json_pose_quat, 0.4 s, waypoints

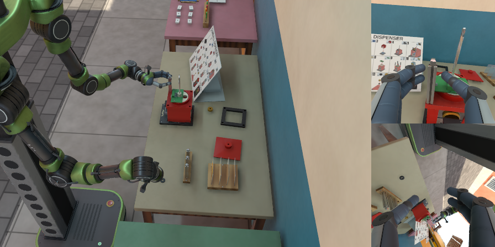R 481 -130 278, -42 57 -71, -85 2 52, 55, tips 0 -37 145, 12 35 146, -12 36 146. L 504 521 219, 99 7 -10, 7 -100 -2, 31, tips 0 25 145, 12 -23 147, -12 -24 146. Base. Camera 734 -999 1538, -6 67 -74, 100 9 0
{"right": {"position": [0.481, -0.130, 0.278], "rotation": [0.020, -0.587, 0.714, 0.381], "gripper": 0.055, "thumb": [0.000, -0.037, 0.145], "index": [0.012, 0.035, 0.146], "middle": [-0.012, 0.036, 0.146]}, "left": {"position": [0.504, 0.521, 0.219], "rotation": [0.031, -0.740, -0.021, -0.671], "gripper": 0.031, "thumb": [0.000, 0.025, 0.145], "index": [0.012, -0.023, 0.147], "middle": [-0.012, -0.024, 0.146]}, "base": [0.000, 0.000, 0.000]}

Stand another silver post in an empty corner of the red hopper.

{"right": {"position": [0.481, -0.130, 0.277], "gripper": 0.056, "index": [0.012, 0.036, 0.146]}, "left": {"position": [0.483, 0.517, 0.224], "rotation": [0.032, -0.741, -0.021, -0.670], "gripper": 0.032, "thumb": [0.000, 0.024, 0.145], "index": [0.012, -0.024, 0.147]}}
